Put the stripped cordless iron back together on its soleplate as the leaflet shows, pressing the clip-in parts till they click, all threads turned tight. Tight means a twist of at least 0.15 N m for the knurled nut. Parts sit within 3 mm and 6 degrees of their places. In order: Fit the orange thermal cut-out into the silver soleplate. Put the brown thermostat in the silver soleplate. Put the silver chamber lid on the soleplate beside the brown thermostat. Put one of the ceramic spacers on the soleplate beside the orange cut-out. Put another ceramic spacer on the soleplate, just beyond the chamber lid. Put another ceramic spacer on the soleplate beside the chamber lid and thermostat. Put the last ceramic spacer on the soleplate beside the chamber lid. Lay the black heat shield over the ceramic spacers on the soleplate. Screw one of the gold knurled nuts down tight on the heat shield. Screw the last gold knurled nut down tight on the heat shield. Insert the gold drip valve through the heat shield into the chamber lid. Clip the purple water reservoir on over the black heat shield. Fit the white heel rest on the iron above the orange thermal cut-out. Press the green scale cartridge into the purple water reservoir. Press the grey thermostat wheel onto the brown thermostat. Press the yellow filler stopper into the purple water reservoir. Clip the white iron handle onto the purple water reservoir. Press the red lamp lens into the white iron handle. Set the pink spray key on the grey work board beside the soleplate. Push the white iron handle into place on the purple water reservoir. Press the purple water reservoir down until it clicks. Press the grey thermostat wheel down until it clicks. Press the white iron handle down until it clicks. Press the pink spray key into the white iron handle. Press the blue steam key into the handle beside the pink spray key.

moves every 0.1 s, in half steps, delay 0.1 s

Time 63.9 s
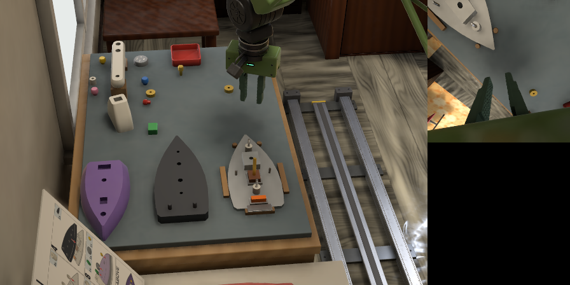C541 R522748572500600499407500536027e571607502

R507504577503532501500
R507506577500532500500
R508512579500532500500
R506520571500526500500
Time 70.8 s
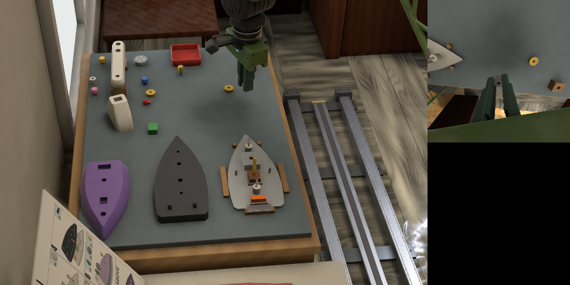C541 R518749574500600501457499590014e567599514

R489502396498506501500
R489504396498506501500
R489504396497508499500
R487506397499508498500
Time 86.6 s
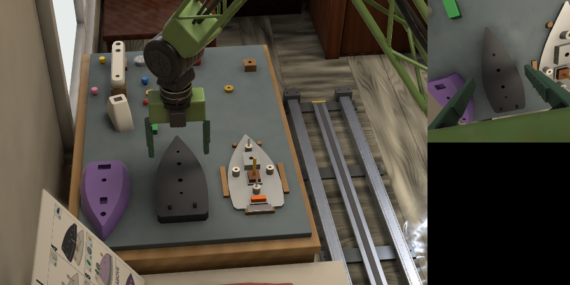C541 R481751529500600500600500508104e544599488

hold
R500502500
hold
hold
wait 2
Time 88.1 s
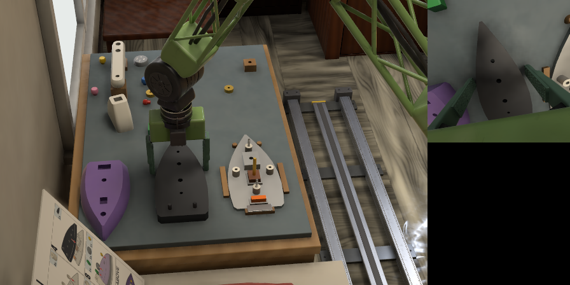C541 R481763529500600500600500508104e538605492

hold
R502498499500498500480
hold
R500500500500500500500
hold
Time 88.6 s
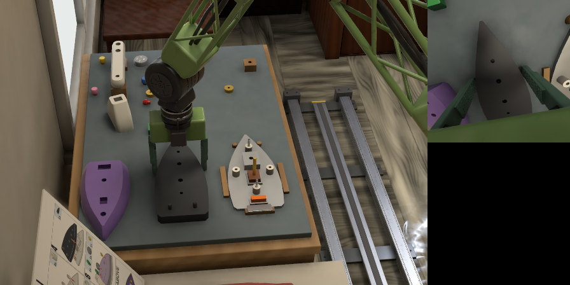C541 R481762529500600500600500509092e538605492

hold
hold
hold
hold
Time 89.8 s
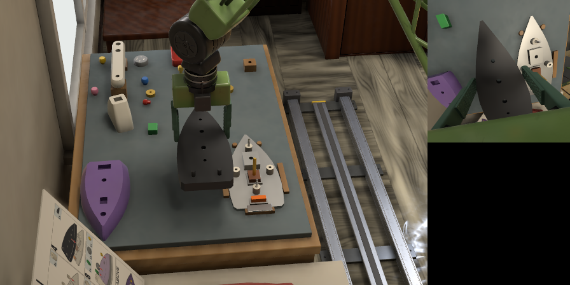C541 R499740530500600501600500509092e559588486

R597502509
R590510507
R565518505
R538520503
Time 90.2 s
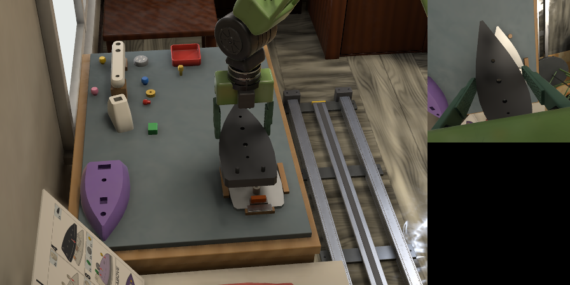C541 R518742532499600500600500509092e569584488

R516518502
R504512500
hold
hold
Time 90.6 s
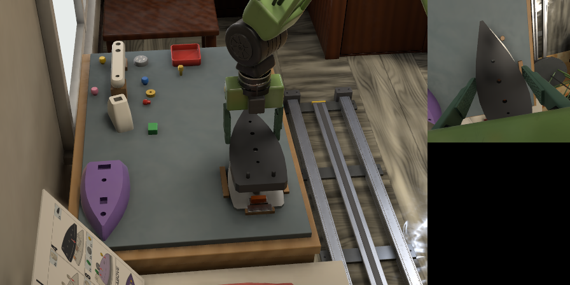C541 R520745532500600500600500509092e568585489

hold
R500500500
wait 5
R500502500
R500506500
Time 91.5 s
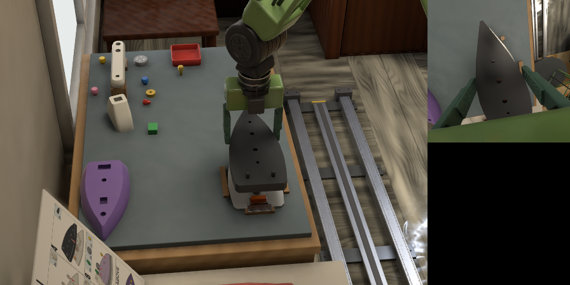C541 R520745532500600500600500509092e568585490

R499510498
R499510498500498500500
R500510500
R500512500
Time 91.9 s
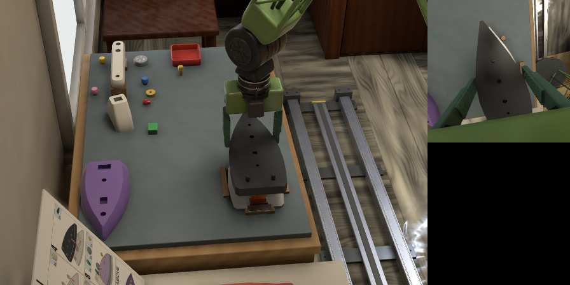C541 R520747532500600501600500509092e567586491

R500512500
R500510500
R500510500
R500510500
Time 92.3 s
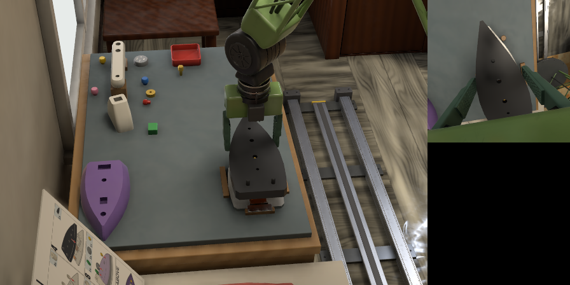C541 R520750532500600501600500509092e565588492

R500510500
R502510499
R500510500
R500510500
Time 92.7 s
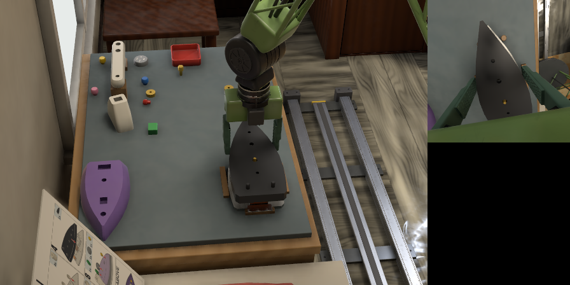C541 R520752532500600501600500509092e564589493

R500512500
R500512500
R500510500
R501510497
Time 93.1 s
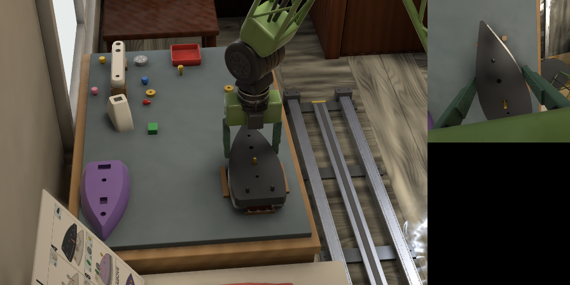C541 R520755532500600501600500509092e562590495

R499510498
R500510500
R500510500
R500510500
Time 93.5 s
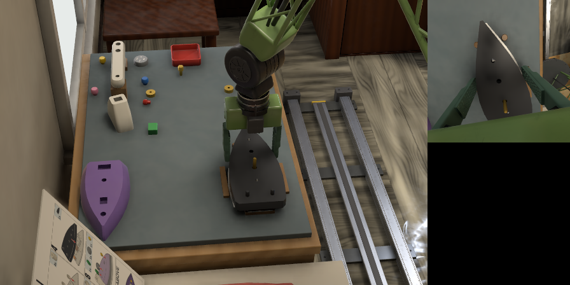C541 R520757532500600501600500509092e561592496

R500510500
R500510500
R500508500
hold
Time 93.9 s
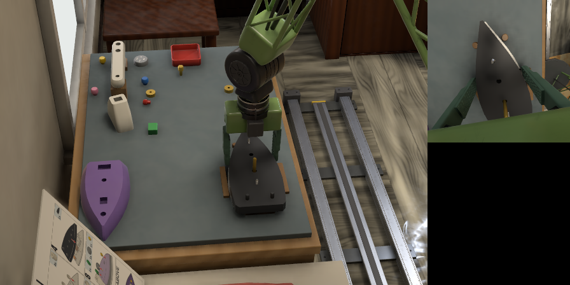C541 R520759532500600500600500510092e559593497

hold
hold
R500500500500500500510
R500500500500500500509
hold
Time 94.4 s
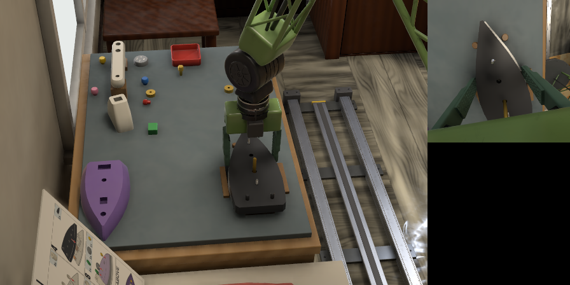C541 R520759532500600500600500510100e559593497

hold
R500496500
R500474500
R501450506
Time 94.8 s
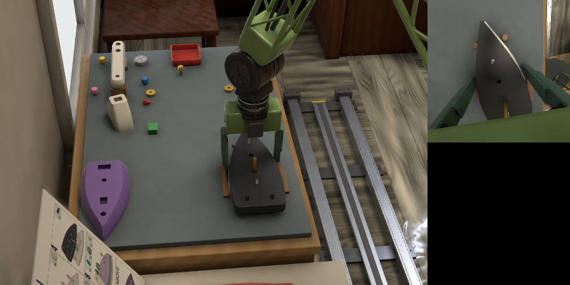C541 R520759532500600500600500510101e561592496

R505440533500496500500
R510448565500492500460
R513466588500486500460
R515480596500482500460
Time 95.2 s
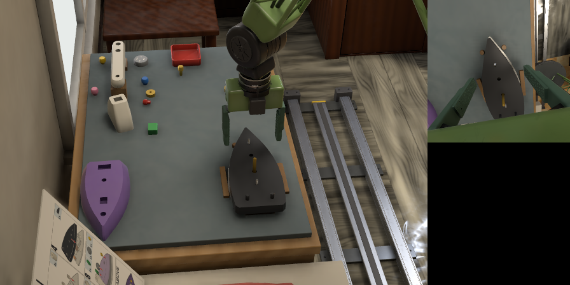C541 R521747542500600500599500514093e569588497

R515490602500480500460
R517496601500478500460
R515500602500478500500
R515500602502480499500
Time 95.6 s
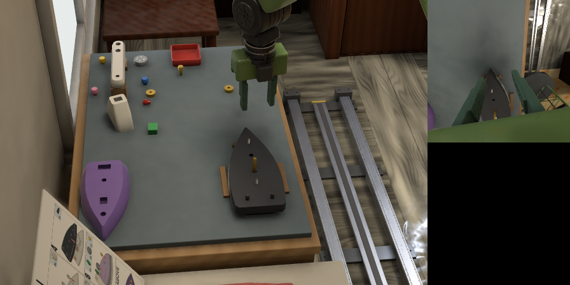C541 R525745564500600500595500530037e573593509

R517504601502480499500
R514508600500478500500
R514516600500478500500
R515524596503480501500
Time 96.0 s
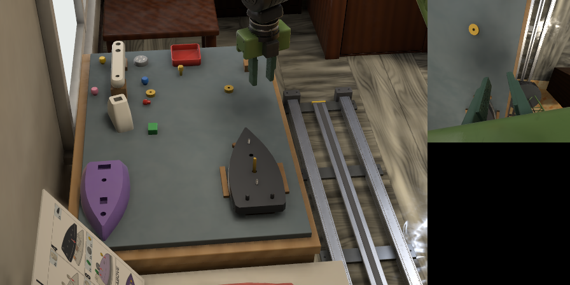C541 R528746587500600499589500545033e574601523

R513538588503482501500
R512550575500486500500
R507552547500490500500
R504542520
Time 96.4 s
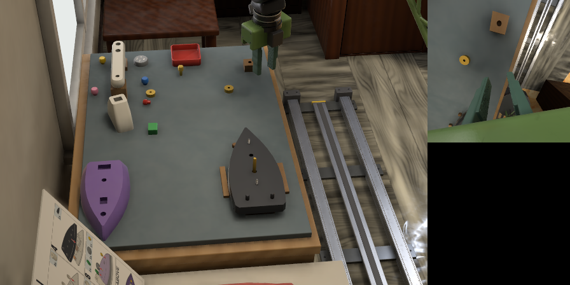C541 R531755605500600499583500556033e574611535

R500526504
R499516503
R500506500
hold
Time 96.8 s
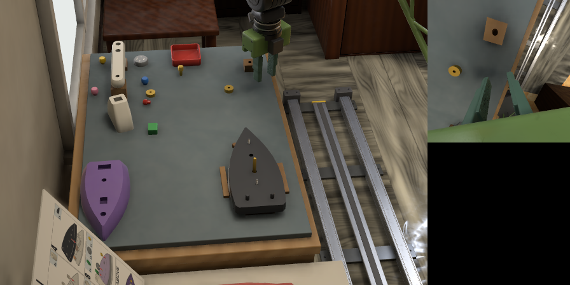C541 R532760606500600500582500557033e573614537

hold
hold
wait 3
R485488495
R466476491
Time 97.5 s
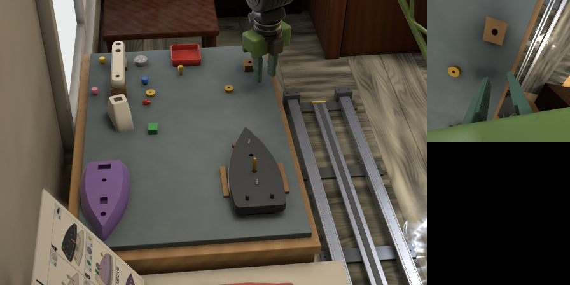C541 R531760606500600500582500557033e573613537

R444480485
R429492480
R425502482
R434506482
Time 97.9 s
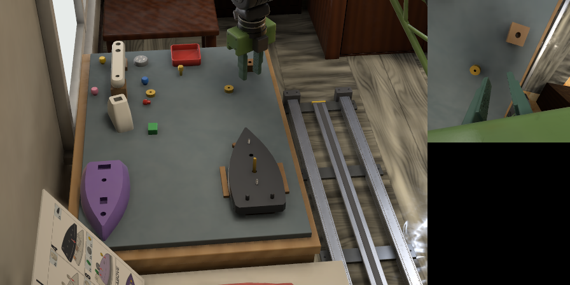C541 R518757603500600500582500557033e565615533

R456512488
R478516494500500500500
R491514499
R496510500
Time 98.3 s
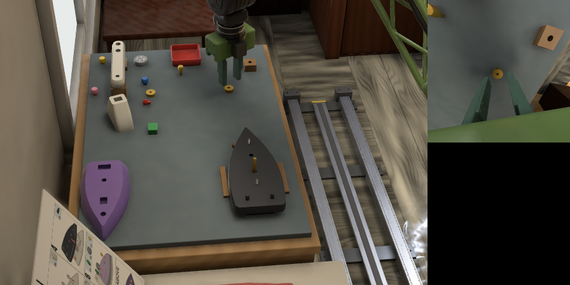C541 R510760601500600500582500557033e560618533

hold
hold
hold
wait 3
R502512499
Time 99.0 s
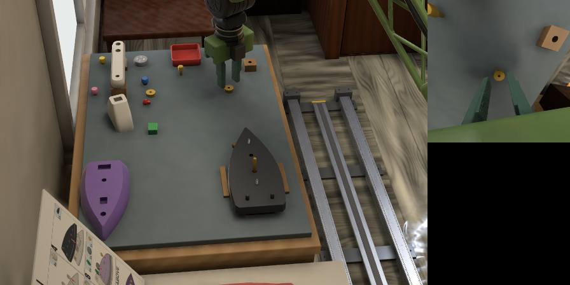C541 R509760601500600500582500557033e560618533

R502524499
R500526500
R500520500
R500510500
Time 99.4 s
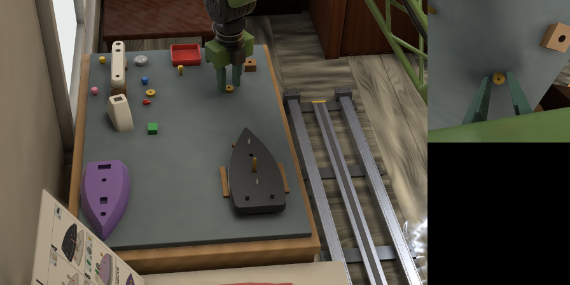C541 R510765600500600500582500557033e559620535

hold
R500500500500500500480
hold
hold
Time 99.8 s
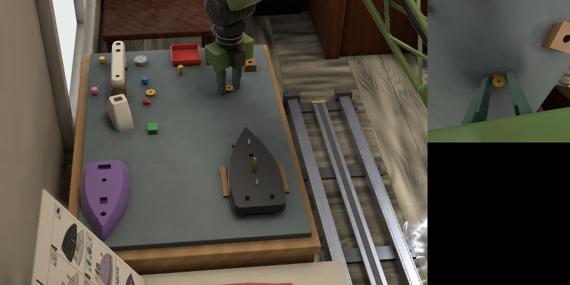C541 R510766600500600500582500557025e559621535

hold
hold
hold
hold
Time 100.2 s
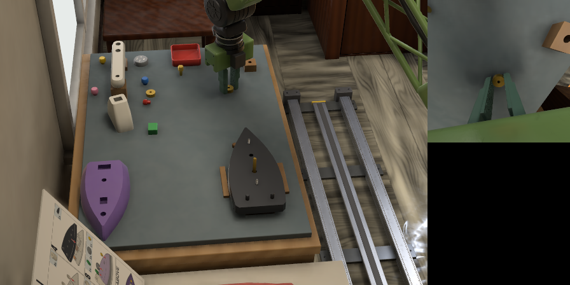C541 R510766600500600500582500557021e559621535

hold
R501470497
R502440490
R504418472500496500500
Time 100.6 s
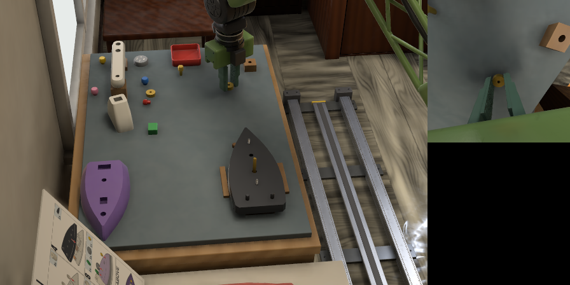C541 R510759600500600500582500557021e561617532

R506418452500494500500
R509424429500492500500
R513440414499492498500
R514460405499492498500
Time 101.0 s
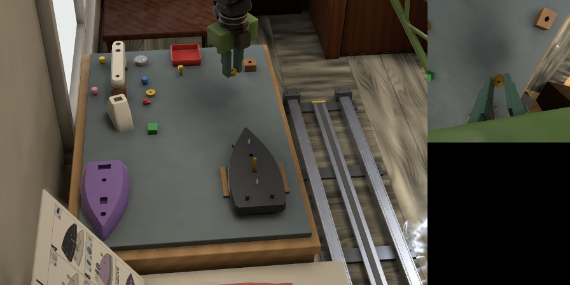C541 R512743585500600501579500562021e566602518

R514472399500492500500
R514482394498490501500
R514488394497490499500
R516494393499492498500
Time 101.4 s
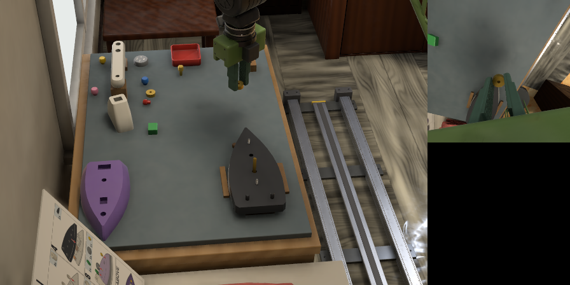C541 R515738562500600500574500567021e569591503

R516498393500492500500
R514502394498490501500
R514504394497490499500
R514506394499492498500
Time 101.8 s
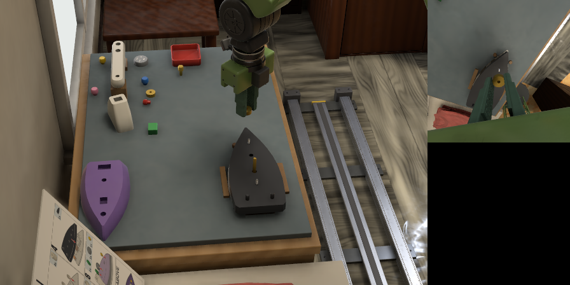C541 R518739538500600500569500572021e570584490

R516508393500492500500
R516514395498492501500
R513520403498494501500
R509526429
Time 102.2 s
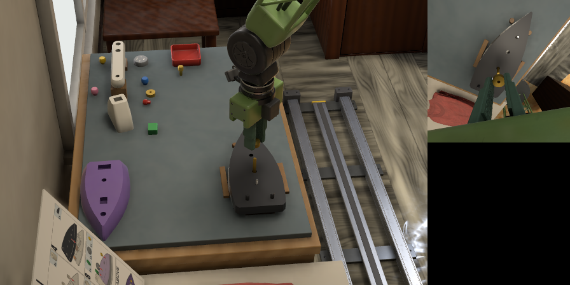C541 R521742515500600501565500576021e570580479

R506530458499498498500
R504524483
R500516496
hold
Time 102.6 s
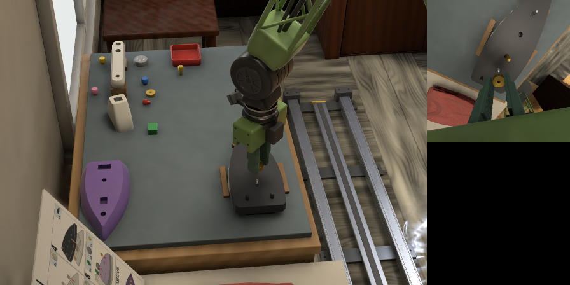C541 R522747509501600500564499576021e566582478

hold
hold
hold
hold
R500500500
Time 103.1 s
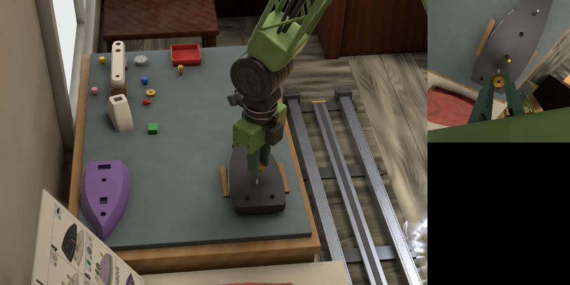C541 R522747509501600500565499576021e566582478

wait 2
R500508500
R500514500
R498518501
R500518500498500501500
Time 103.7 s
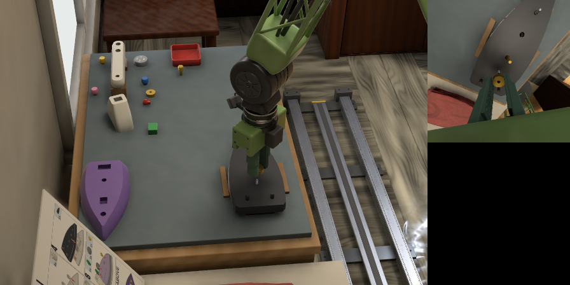C541 R522750509500600500565499576021e564583480

R500520500
R500518500
R500518500
R500518500
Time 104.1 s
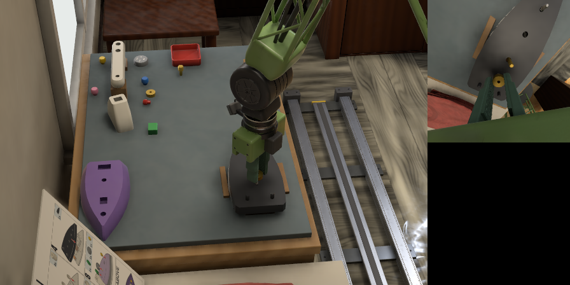C541 R522754509500600500564500576021e561586482

R500518500
R500516500
R500508500501500502500
R500502500
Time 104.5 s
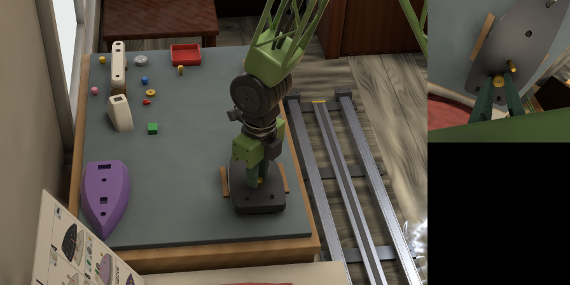C541 R522757510500600500565500576021e559587484

hold
hold
R500500500500534500500
R500500500500568500500
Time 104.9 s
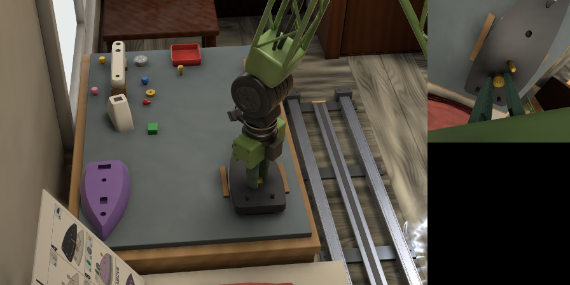C541 R522757509500600500572500569021e559587484

R500500500500578500500
R500500500500578500500
R500500500500578500500
R500500500498578501500
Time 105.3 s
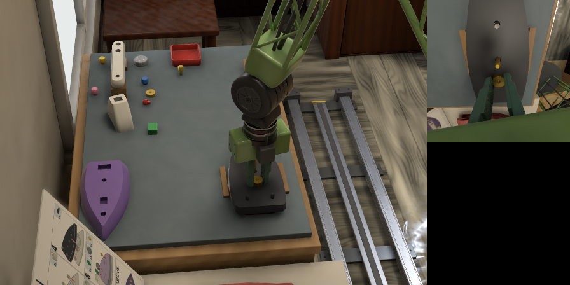C541 R522757510500600500599500516021e559587484

R500500500498578501500
R500500500499578498500
R500500500500578500500
R498500501500578500500
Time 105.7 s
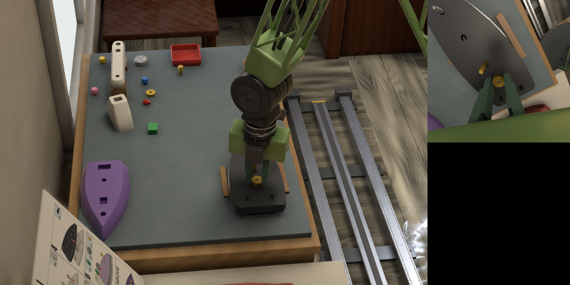C541 R522757509500600500590500457021e559587484

R500500500500578500500
R500500500500578500490
R500500500499578498500
R500500500499578498500
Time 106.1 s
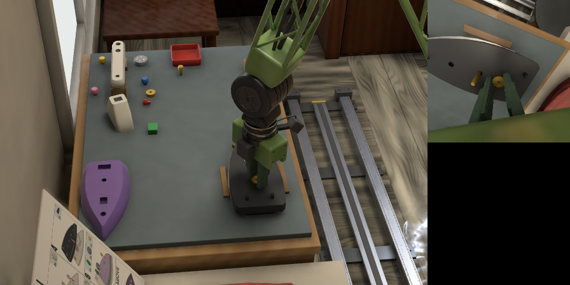C541 R522757509500600500550500413020e559587484

R500500500500578500500
R500500500500578500500
R500500500499578498500
R500500500500578500500
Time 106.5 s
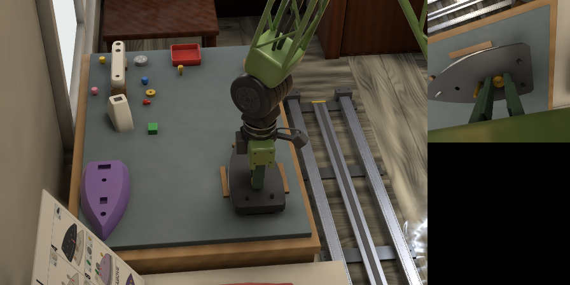C541 R522757509500600500492500400020e559587484

R500500500500570500500
R500500500500542500500
hold
hold
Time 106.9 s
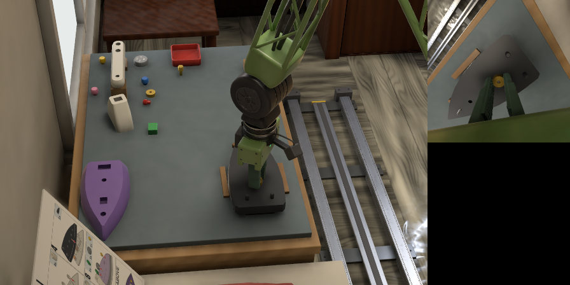C541 R522757509500600500459500409020e559587484

R500500500500500500510
R500500500500500500508
hold
R500500500500478500500
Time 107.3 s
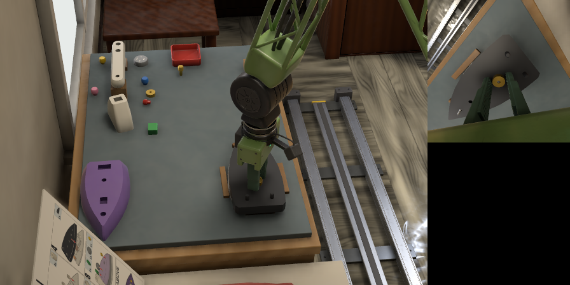C541 R522757509500600500459500409028e559587484

R500500500500446500500
R500500500500428500500
R500500500500422500500
R500500500500422500500
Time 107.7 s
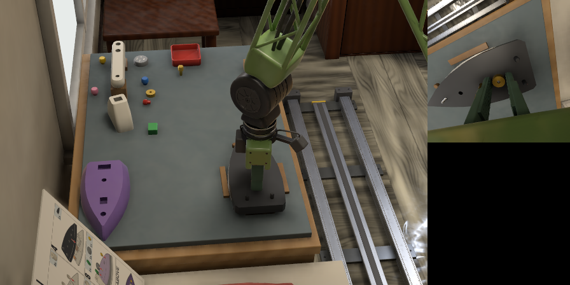C541 R522757509500600500508500400028e559587484

R500500500500422500500
R500500500500422500500
R500500500500422500500
R500500500500422500500
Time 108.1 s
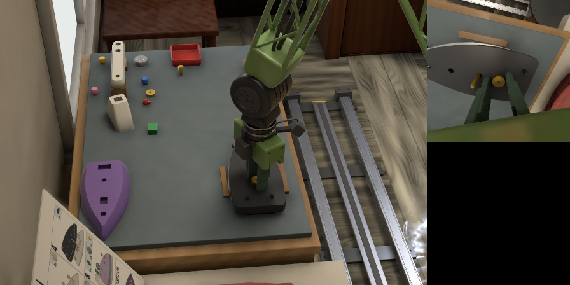C541 R522757509500600500563500422028e559587484

R500500500500422500500
R500500500500422500500
R500500500500422500500
R500500500500422500500
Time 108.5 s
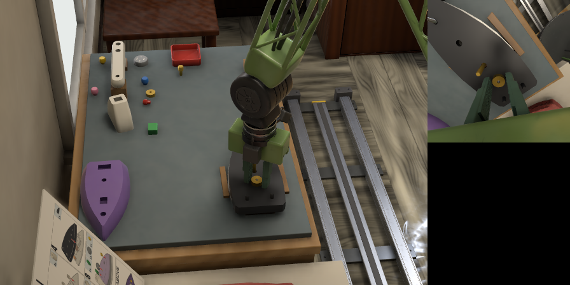C541 R522757509500600500596500472028e559587484

R500500500500422500500
R500500500500422500500
R500500500500422500500
R500500500500422500500
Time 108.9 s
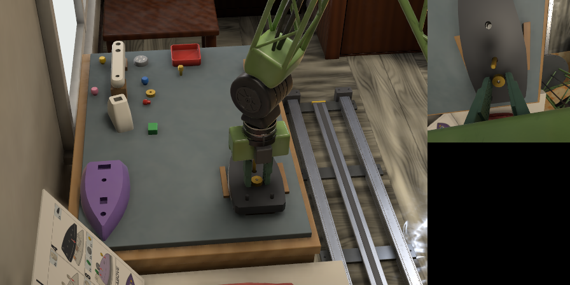C541 R522757509500600500595500532028e559587484

R500500500500422500500
R500500500500422500500
R500500500500422500500
R500500500500422500500
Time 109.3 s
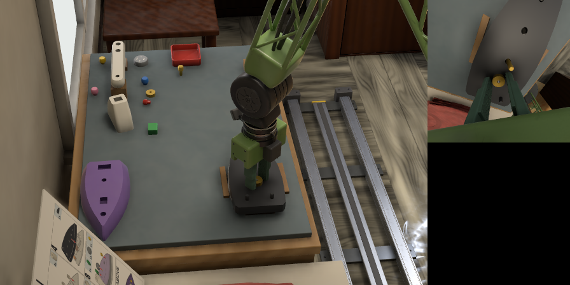C541 R522757509500600500560500580028e559587484

R500500500500422500500
R500500500500422500500
R500500500500422500500
R500500500500422500500
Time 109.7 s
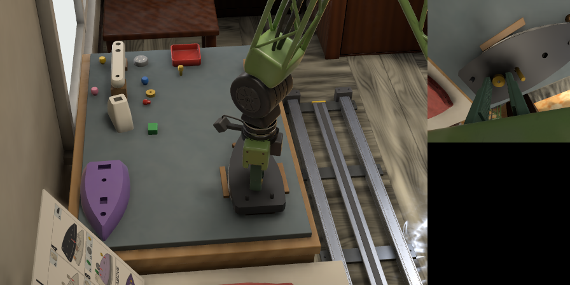C541 R522757509500600500504500600028e559587484

R500500500500422500500
R500500500500422500500
R500500500500422500500
R500500500500422500500
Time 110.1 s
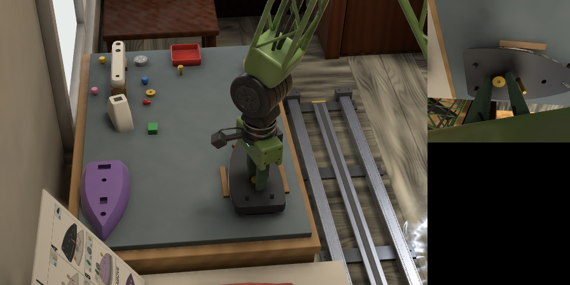C541 R522757509500600500446500584028e559588484

R500500500500422500500
R500500500500422500500
R500500500500422500500
R500500500501422502500
